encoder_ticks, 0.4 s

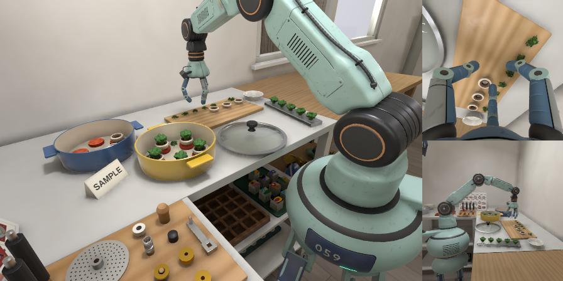R joints 109 45 69 12 70 0, -213 -589 99, 1 -1 -100, -41 -91 0, 55, tips 0 -36 146, 31 18 147, -30 18 147. Torso joints 154. Base. Camera 481 -28 395, -71 -52 -48, -57 82 -4
3294,2561,2832,2185,2844,2050,55,0,-36,146,31,18,147,-30,18,147,154,0,0,2048

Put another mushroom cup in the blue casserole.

3362,2600,2823,2174,2823,1949,55,0,-36,146,31,18,147,-31,18,147,154,0,0,2048
